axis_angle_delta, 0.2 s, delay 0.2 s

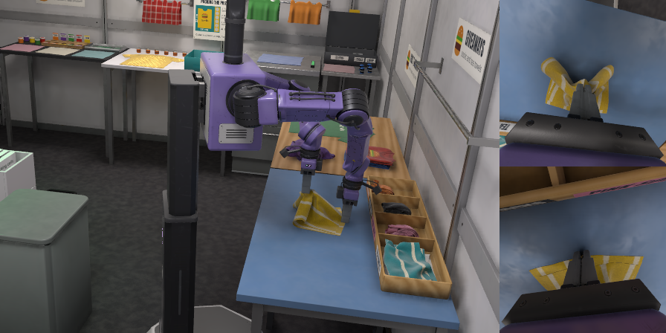R 462 -105 814, -5 1 -100, -28 -96 0, 6. L 319 -66 911, 0 0 -100, 30 96 0, 2. Base. Camera -240 -1804 1709, 19 91 -37, 98 -17 6

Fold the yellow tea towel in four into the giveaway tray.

right position: 0.1 -0.1 0.2; gripper: 0.7
left position: 0.0 0.0 0.0; gripper: 0.3
